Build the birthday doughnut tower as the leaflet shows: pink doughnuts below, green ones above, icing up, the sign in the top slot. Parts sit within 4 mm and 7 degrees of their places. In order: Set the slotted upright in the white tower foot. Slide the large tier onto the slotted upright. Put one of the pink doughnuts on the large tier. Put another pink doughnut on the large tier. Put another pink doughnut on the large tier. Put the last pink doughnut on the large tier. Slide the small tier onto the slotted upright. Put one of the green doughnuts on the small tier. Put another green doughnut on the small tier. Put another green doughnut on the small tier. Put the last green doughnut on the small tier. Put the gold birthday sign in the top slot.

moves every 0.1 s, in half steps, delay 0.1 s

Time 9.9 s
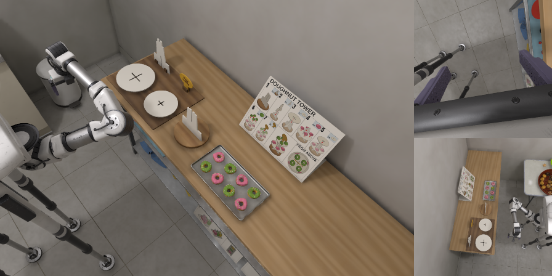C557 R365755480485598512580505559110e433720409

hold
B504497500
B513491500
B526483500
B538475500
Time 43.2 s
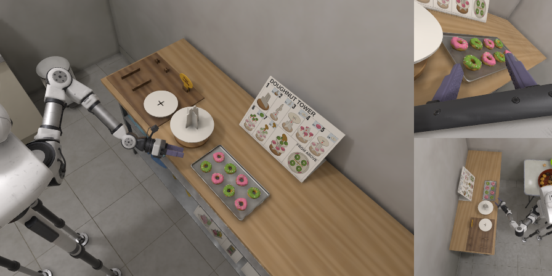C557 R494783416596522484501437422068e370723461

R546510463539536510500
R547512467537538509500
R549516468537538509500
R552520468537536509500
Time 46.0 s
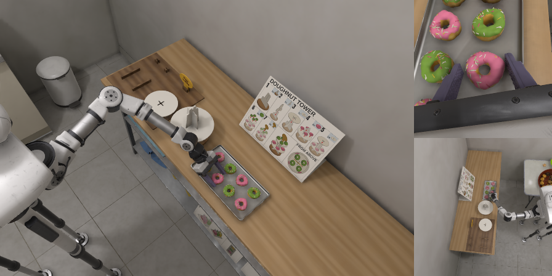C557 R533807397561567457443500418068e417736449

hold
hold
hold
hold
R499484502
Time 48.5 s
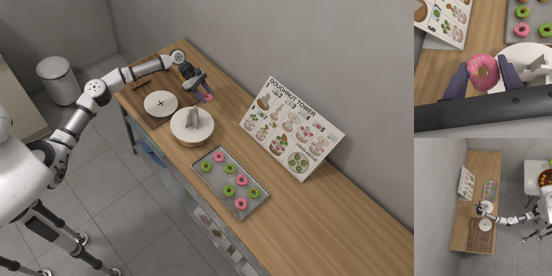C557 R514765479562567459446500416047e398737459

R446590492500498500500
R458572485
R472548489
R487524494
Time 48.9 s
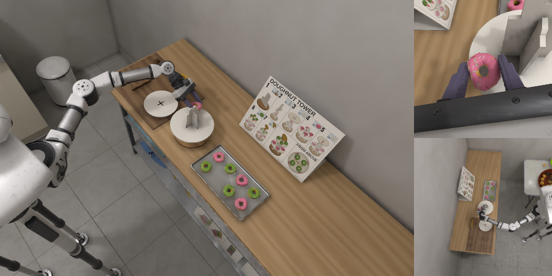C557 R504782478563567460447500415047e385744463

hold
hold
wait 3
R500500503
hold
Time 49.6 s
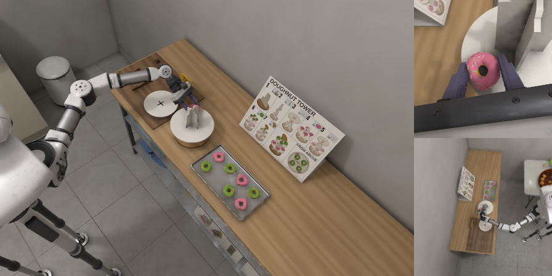C557 R503784478563567460447500415047e385744464

R500500500
hold
hold
R500506497
R500512494
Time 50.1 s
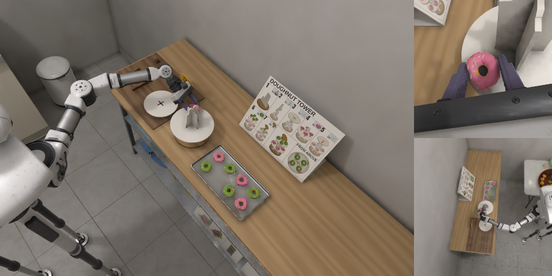C557 R503784478563567460447500415047e385745464

R500516494
R500514497500500500516
hold
hold
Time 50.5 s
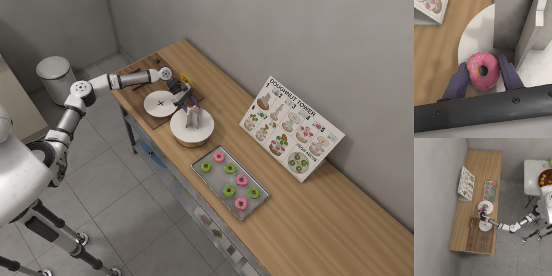C557 R503787477563567460447500415047e384746464

R500500500
hold
hold
hold
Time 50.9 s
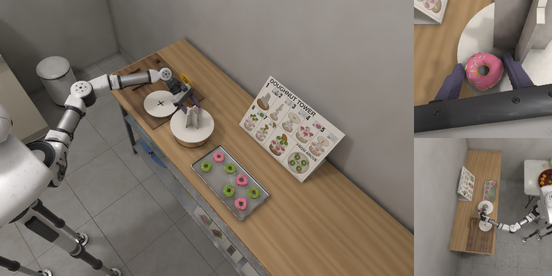C557 R503787477563567460447500415063e384746464

hold
R500482500
R500458500
R500428500
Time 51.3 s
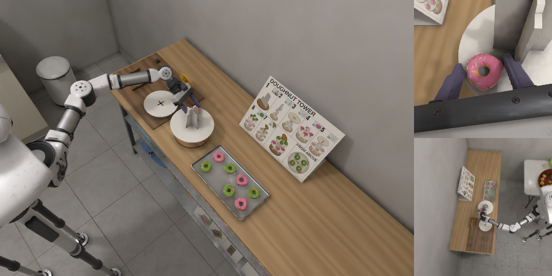C557 R503783477563567460447500415063e384744464

R500406500e504446493
R500394500
R503394497500496500505
R513408482500486500500
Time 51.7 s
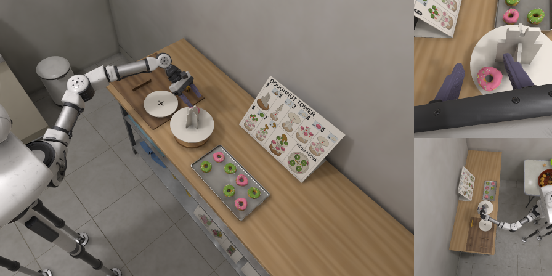C557 R503761477563567461448500415063e385733462

R522424466500478500500
R528456453500470500500
R531484450500464500500
R530500447500462500500e483446483
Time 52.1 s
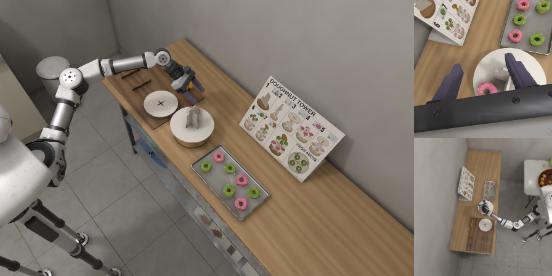C557 R509751468570567475467500406068e382720459

R530504447501462498500e492454482
R530514447501462498500e504458480
R530528447500464500500e517454475
R529542446498464499500e528454471
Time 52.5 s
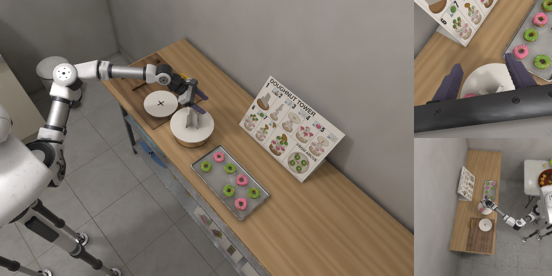C557 R516754457574567496494501400068e382710454

R529556446498462499500e539460470
R527568447500462500500e552480477
R527576447500462500500e560514492
R529578446501462498500e567556508
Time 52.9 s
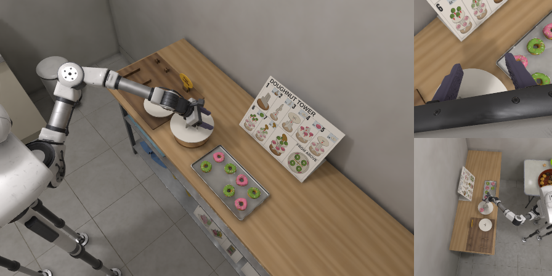C557 R522768445573567515521500402068e393707450

R529578446501462498500e575590517
R528576447500462497500e579604513
R528578447500462497500e587586491
R526578449501462498500
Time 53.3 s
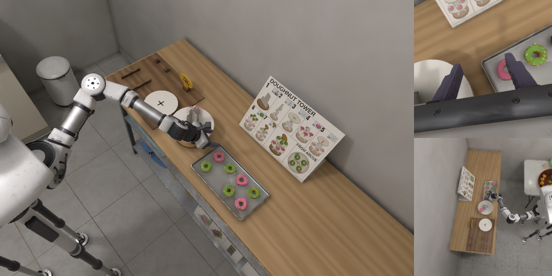C557 R528785433566566535547500412068e410726451

R525572450503464500500
R519558460500472500500
R512540474500482500500
R505518488
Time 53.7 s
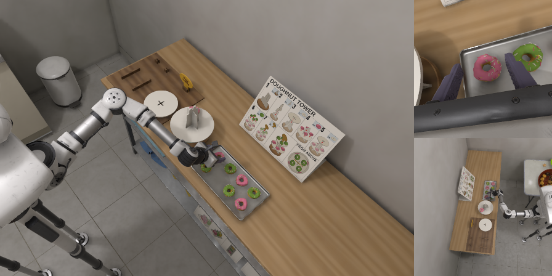C557 R532798425558566548564500423068e425734443

R501504496500498500500
R500500500
R500500500
hold
R505506507
R508514515
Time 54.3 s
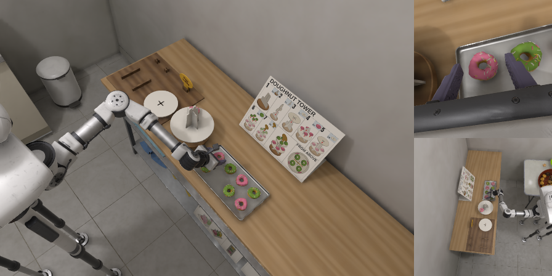C557 R532798424557566549565500424068e426735443

R510528516
R508536515
R505534510
R502522504
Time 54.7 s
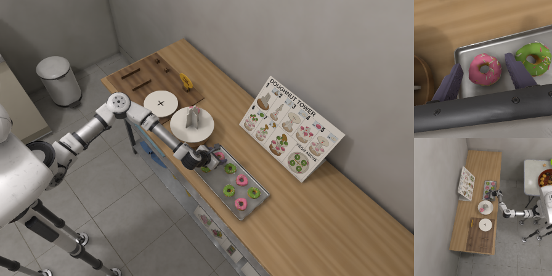C557 R534805428557566549565500424068e427740443

R500510500
hold
R500502500
R500502500500500500479
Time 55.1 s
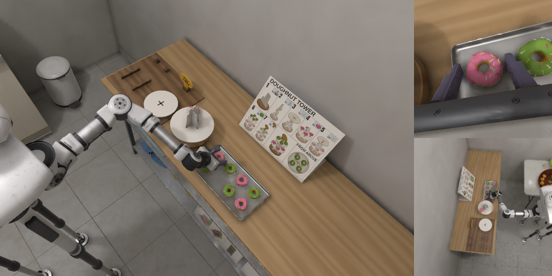C557 R534807428557566549565500424068e427740443

hold
hold
hold
hold
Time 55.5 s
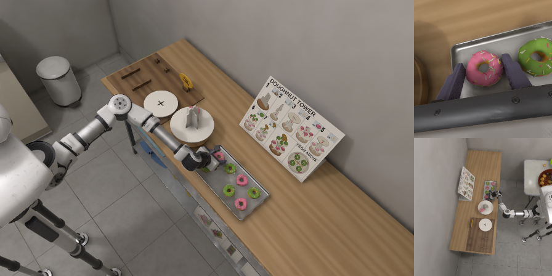C557 R534807428557566549565500424047e427741443

R500500500500500500497
hold
hold
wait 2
R500482500
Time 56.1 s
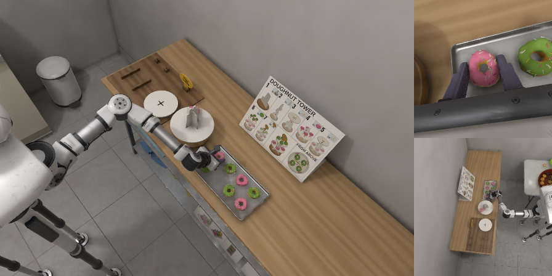C557 R534807428557566549565500424045e427741443

R500462503500498500503
R495442512500488500500e501464493
R492432522500476500500
R487436534500462500497
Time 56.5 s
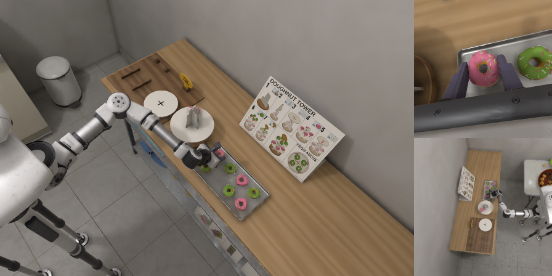C557 R533798429554566552569500428048e427734442

R483446541500452500500
R480452544500448500500
R479452545501448498496
R479456545503448500500
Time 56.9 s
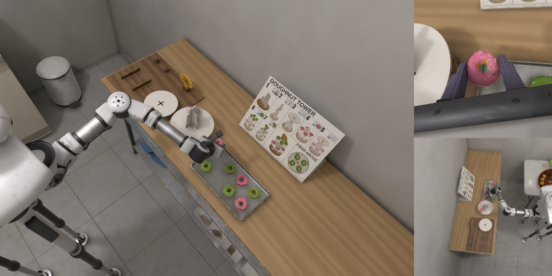C557 R529786438534566567589500455044e431731437

R479462545502448501500
R478472547500448500500
R475486550500450500500
R473500553502450501503
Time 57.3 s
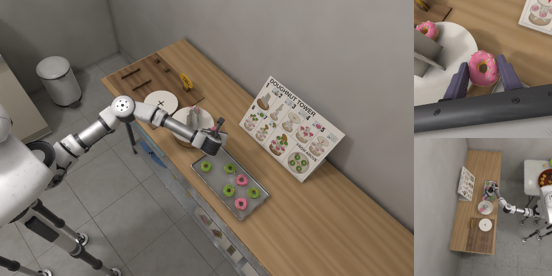C557 R525779448506566574600500492045e437731431

R473512553503450500500
R476514548501454498500
R480512541500460500500
R485508529500472500500
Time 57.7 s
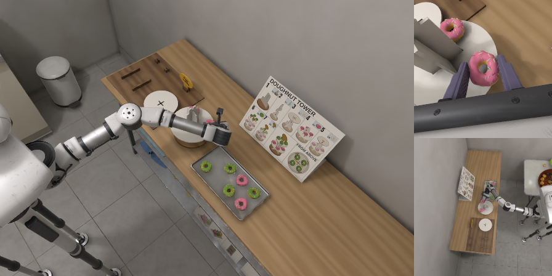C557 R519781459480566572596500527048e442737425

R491506516501484498497
R495502509503492500500
hold
R500500500500500500500
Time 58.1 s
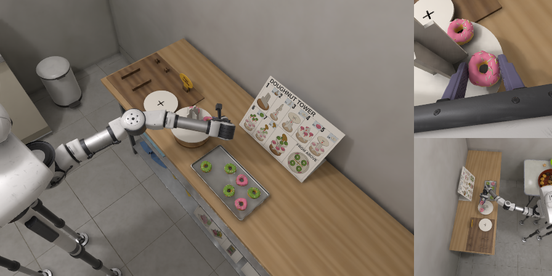C557 R517782462471566570592500538045e444739423

hold
hold
hold
R497510497
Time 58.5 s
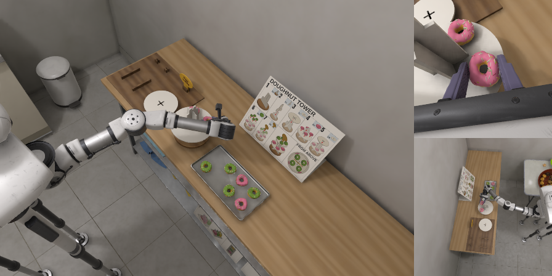C557 R517782462471566569592500538045e444738423

R493520496
R493522499
R494518500500500500518
R497512500
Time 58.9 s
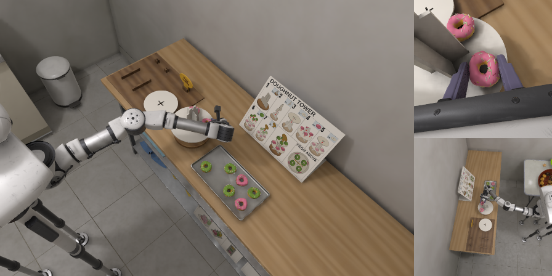C557 R516786462471566570592500538045e443740425

hold
hold
hold
hold
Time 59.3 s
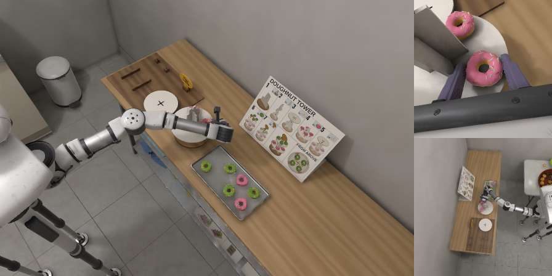C557 R516787462471566570592500538063e443740425

hold
hold
R500480500
R503460497500502500505
R515454476500510500500
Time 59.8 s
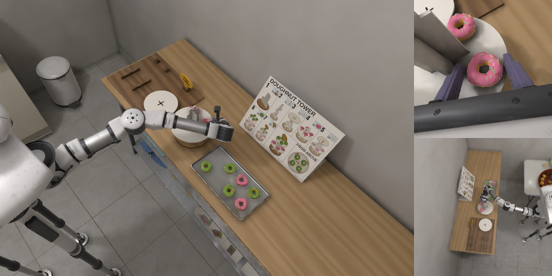C557 R516783462472566570593500538063e443738425

R531464452500520500500
R543490432500530500500
R550516421502536501500
R554528417502538501500
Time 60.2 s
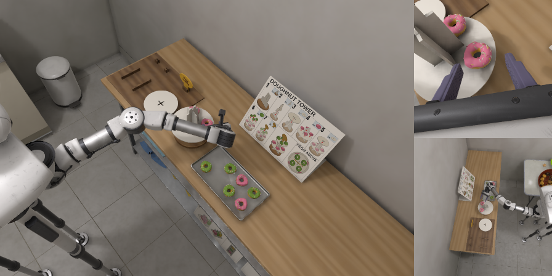C557 R524780448486566574598500518068e444735422

R555530415501538498500
R554528414501538498500
R554528414500538500500
R554530414500538500500
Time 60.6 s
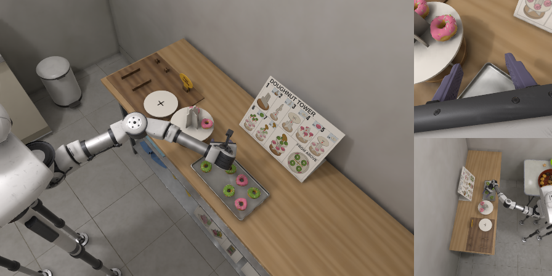C557 R536786430508565576600500490068e448737416

R554530414500538500500
R553528411501538498500
R553528411501538498500
R552528413502538501500
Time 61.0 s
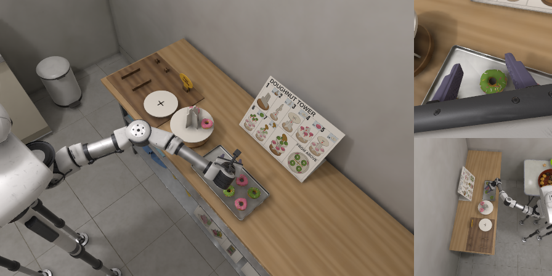C557 R547792411529564571593500463068e451740409

R550526419502536501500
R538520435501528498500
R525514456498518499500
R513506479498510499500
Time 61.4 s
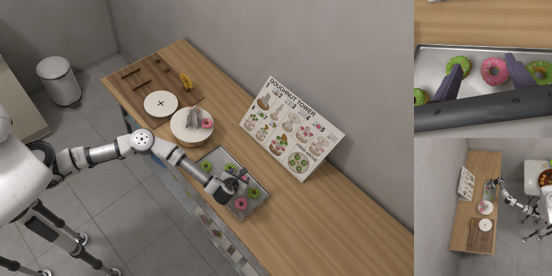C557 R556797397542564564583500445068e454743403

R505502494
hold
hold
R505510504
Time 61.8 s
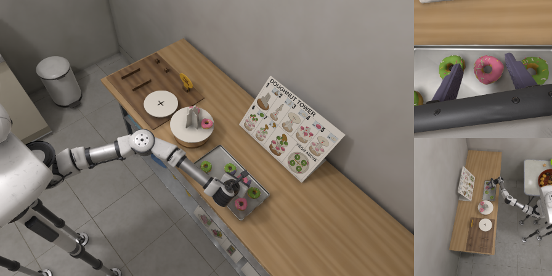C557 R556797396544564564582500443068e454743403

R509520508
R511534509
R509542508
R505538507
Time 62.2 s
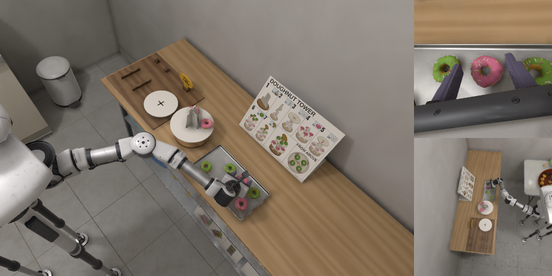C557 R558804398544564564583500444068e455747401

R502524504
R500512500
hold
hold
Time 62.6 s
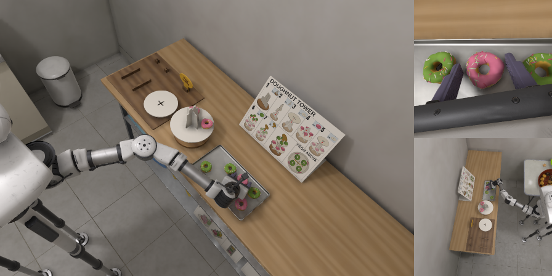C557 R559807399544564564583500444068e455749401

R500500500500500500478
hold
hold
hold
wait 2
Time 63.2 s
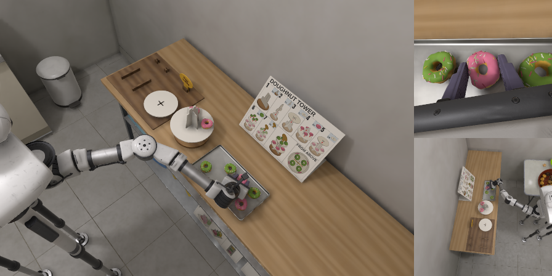C557 R559807399544564564583500444046e455749401

hold
hold
R500482500
R496462502
R478444516
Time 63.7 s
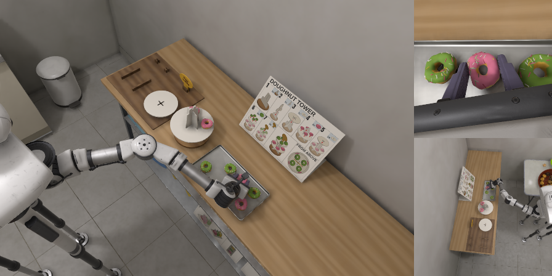C557 R558803398544564564582500443046e455747402

R458438533
R440446548499498502500
R426460558
R419466562500496503500e445454582
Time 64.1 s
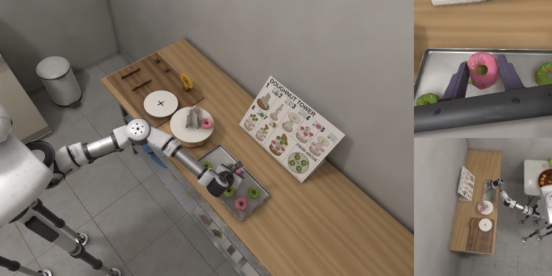C557 R547792407543564563583500444046e447737418

R419466562e440452575
R419466562499498502500e435454571
R419468562499496502500
R416470563
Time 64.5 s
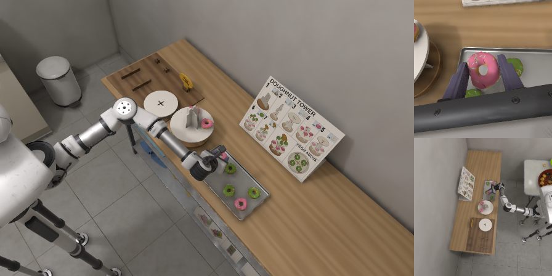C557 R530785420542564564584500445046e433727433

R418474561499498502500
R416482563499498502500e418488564
R417490565499496502500e418510564
R418502564
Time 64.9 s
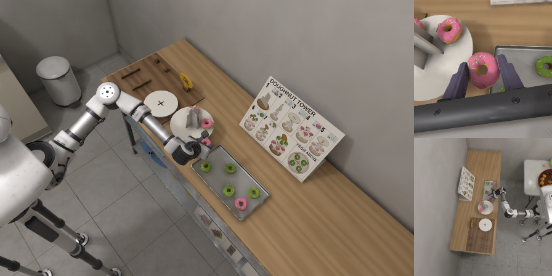C557 R512780434541565564584500446046e416724447

R423512558499498502500
R441514544499498502500
R462512528
R483508514
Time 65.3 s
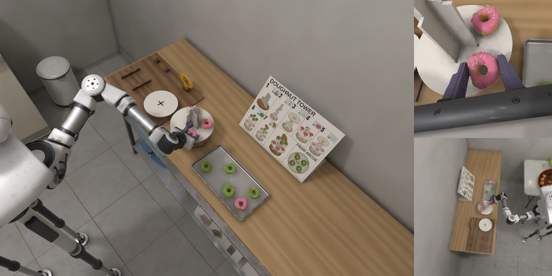C557 R499783443540566564585500447046e403725454

hold
hold
hold
R502506507
R504514514
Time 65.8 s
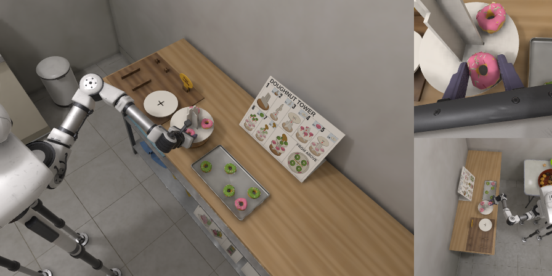C557 R499783444540566564585500448046e402725455

R505516512
R503514505500500500519
R502508501
hold
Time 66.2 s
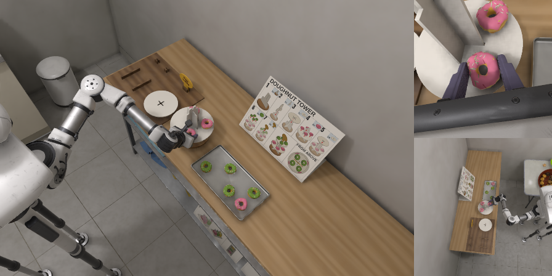C557 R499786446539566564585500448048e402727455

hold
hold
hold
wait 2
R500480500
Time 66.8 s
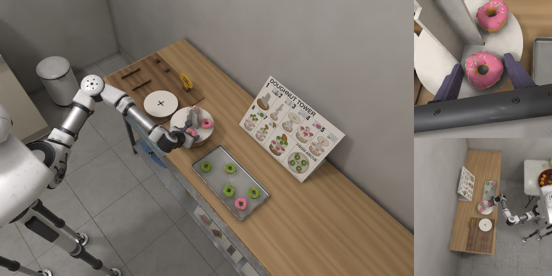C557 R499786446539566564585500448065e402727455

R504460495500500500503
R518446476500506500500
R535450451500512500500
R552470426501518498500
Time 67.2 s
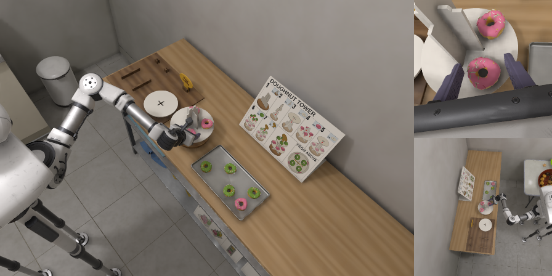C557 R502778443541566563584500445065e404723453

R562494411501520498500
R566510406500522500500
R566520406500522500500
R564526408501522498500e567518460
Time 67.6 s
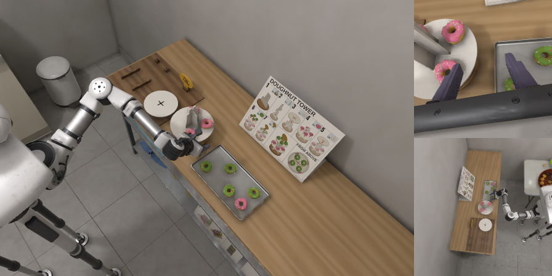C557 R515777424550566556575500433068e418725445

R563532409501524498500e562518459
R563534409500524500500e557520459
R562536408498522499500
R562536408498522499500
